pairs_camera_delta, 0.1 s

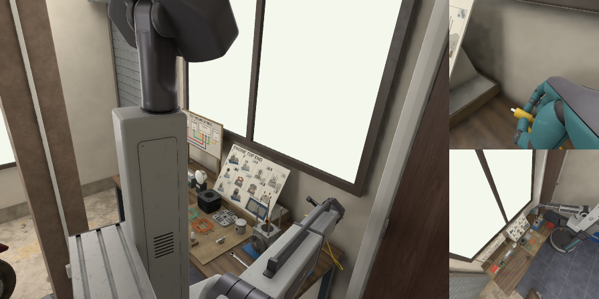R 388 322 1311, -43 68 60, 57 -31 76, 0, tips 17 36 103, 19 59 104, 7 32 70, -8 29 64, -17 31 57. Base. Camera 1729, 4 -91 -40

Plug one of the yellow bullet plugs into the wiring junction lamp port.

position x=-1 y=-53 z=-13 rotation rx=-0.1 ry=+0.9 rz=+0.4 grip=+1 thumb thumb_x=+2 thumb_y=+12 thumb_z=-7 index index_x=+3 index_y=-12 index_z=-8 middle middle_x=+0 middle_y=+0 middle_z=+0 ring ring_x=-1 ring_y=+0 ring_z=-1 little little_x=+1 little_y=+0 little_z=+0 | base forward=+0 left=+0 turn_left=+0.0
